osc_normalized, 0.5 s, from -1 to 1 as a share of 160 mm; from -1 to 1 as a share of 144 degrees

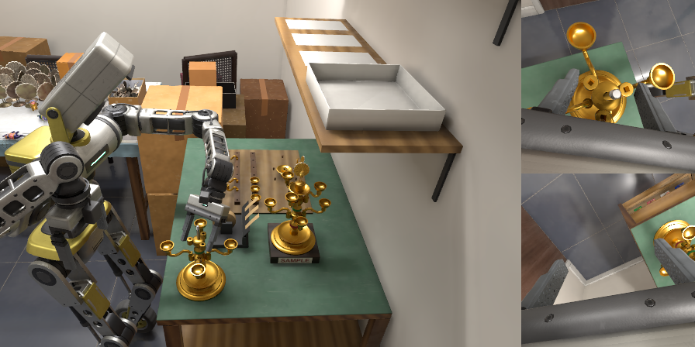R 280 -319 348, 0 0 -100, 0 100 0, 110. L 440 -104 179, -15 -60 -78, -97 24 0, 71. Base. Camera 735 -818 966, -14 80 -58, 98 21 5

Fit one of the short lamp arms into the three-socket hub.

[0.000, 0.000, 0.000, 0.000, 0.000, 0.000, -1.00, 0.023, 0.157, 0.151, 0.000, 0.000, 0.003, -0.29, 0.000, 0.000, 0.000]
